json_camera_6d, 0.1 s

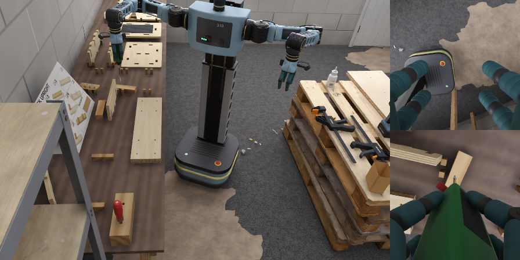R -433 -421 1799, -6 76 65, -28 -63 72, 18, tips 19 -17 130, 19 17 130, -19 17 130, -19 -18 130. L 444 -227 1577, -5 76 64, -47 55 -69, 54, tips 19 35 131, 19 -35 131, -19 -35 131, -19 35 131. Base. Camera 1105, 5 -76 -65
{"right": {"position": [-0.433, -0.421, 1.799], "rotation": [-0.958, 0.138, -0.253, -0.282, -0.633, 0.721], "gripper": 0.018, "thumb": [0.019, -0.017, 0.130], "index": [0.019, 0.017, 0.130], "middle": [-0.019, 0.017, 0.130], "ring": [-0.019, -0.018, 0.130]}, "left": {"position": [0.444, -0.227, 1.577], "rotation": [0.882, 0.334, -0.333, -0.470, 0.553, -0.688], "gripper": 0.054, "thumb": [0.019, 0.035, 0.131], "index": [0.019, -0.035, 0.131], "middle": [-0.019, -0.035, 0.131], "ring": [-0.019, 0.035, 0.131]}, "base": [0.000, 0.000, 0.000]}

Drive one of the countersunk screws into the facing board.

{"right": {"position": [-0.372, -0.396, 1.776], "rotation": [-0.958, 0.149, -0.244, -0.283, -0.631, 0.722], "gripper": 0.003, "thumb": [0.018, 0.007, 0.119], "index": [0.023, -0.022, 0.104], "middle": [-0.016, -0.022, 0.103], "ring": [-0.016, 0.021, 0.103]}, "left": {"position": [0.444, -0.227, 1.577], "rotation": [0.881, 0.336, -0.332, -0.470, 0.552, -0.689], "gripper": 0.055, "thumb": [0.019, 0.035, 0.132], "index": [0.019, -0.035, 0.131], "middle": [-0.019, -0.036, 0.132], "ring": [-0.019, 0.036, 0.131]}, "base": [0.000, 0.000, 0.000]}
